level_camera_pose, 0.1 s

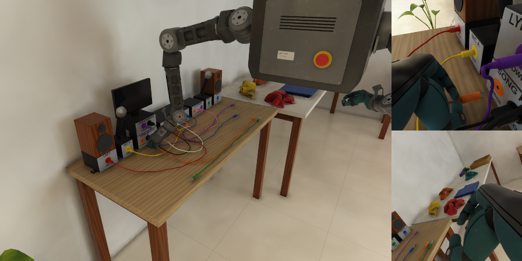R 637 418 1079, -68 44 59, 59 -15 80, 9, tips 18 30 106, 18 64 108, 7 43 75, -10 40 66. L -233 696 1171, -36 88 32, 56 -6 82, 0, tips 18 -35 106, 19 -52 108, 6 -44 67, -10 -41 59. Base. Camera 726, 0 46 89, 100 1 0
R659604520432544559559485580009t500500500i500500500m500500500r500500500 L442674543464588532556494582000t500500500i500500500m500500500r500500500 B500500500

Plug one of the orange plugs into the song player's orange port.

Ri499500500 L439674545465587534552488585001t500497499i500503498
